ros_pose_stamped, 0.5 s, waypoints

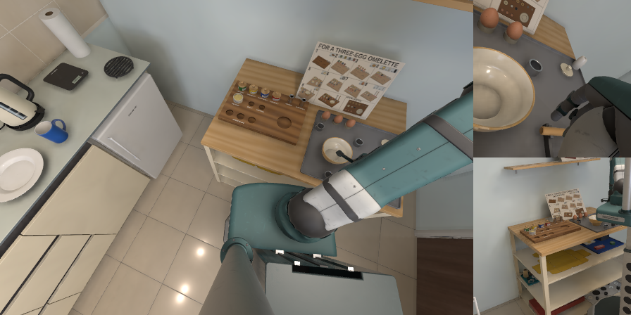R 312 -300 983, 0 1 -100, 60 -80 0, 47, tips 16 5 124, 15 89 125, 7 44 74. Base. Camera -2 179 1727, 39 4 -92, 10 -100 0
pose: {position: {x: 0.3116, y: -0.3003, z: 0.9832}, orientation: {x: -0.948, y: -0.319, z: -0.003, w: 0.002}}
gripper: {position: 0.0470}
thumb: {thumb_x: 0.0157, thumb_y: 0.0046, thumb_z: 0.1245}
index: {index_x: 0.0153, index_y: 0.0895, index_z: 0.1252}
middle: {middle_x: 0.0066, middle_y: 0.0436, middle_z: 0.0737}
base: {forward: 0.0000, left: 0.0000, turn_left: 0.000}

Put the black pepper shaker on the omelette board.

pose: {position: {x: 0.2727, y: -0.3326, z: 0.9627}, orientation: {x: -0.965, y: -0.262, z: 0.002, w: 0.001}}
thumb: {thumb_x: 0.0156, thumb_y: 0.0047, thumb_z: 0.1245}
index: {index_x: 0.0153, index_y: 0.0894, index_z: 0.1252}
middle: {middle_x: 0.0066, middle_y: 0.0437, middle_z: 0.0738}
